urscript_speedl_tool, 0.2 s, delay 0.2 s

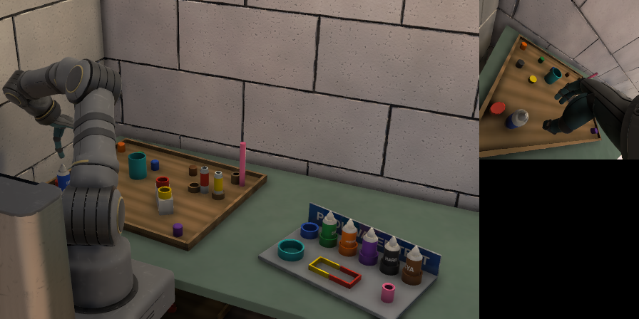R -399 698 1473, 0 100 0, 87 0 50, 44, tips 12 11 105, 20 67 105, 5 68 105. Base. Camera 1692, 1 44 90, 100 -2 0

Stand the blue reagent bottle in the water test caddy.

speedl(in_tool([0.007, -0.008, 0.008, 0.01, 0.02, -0.01]), a=5)
rq_move(116)
set_thumb([0.000, 0.000, 0.000])
set_index([0.000, 0.000, 0.000])
set_middle([0.000, 0.000, 0.000])
set_base([0.000, 0.000, 0.00])
